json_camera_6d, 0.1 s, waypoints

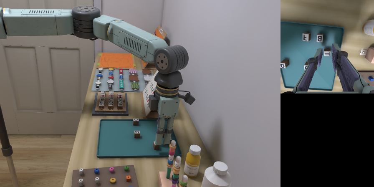R 65 130 744, -7 89 44, 18 45 -88, 24. Base. Camera 493, 6 -89 -44
{"arm": {"position": [0.065, 0.130, 0.744], "rotation": [0.981, -0.023, 0.191, 0.181, 0.448, -0.875], "gripper": 0.024}, "base": [0.000, 0.000, 0.000]}

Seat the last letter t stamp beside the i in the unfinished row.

{"arm": {"position": [0.065, 0.129, 0.744], "rotation": [0.984, -0.019, 0.179, 0.168, 0.448, -0.878], "gripper": 0.024}, "base": [0.000, 0.000, 0.000]}
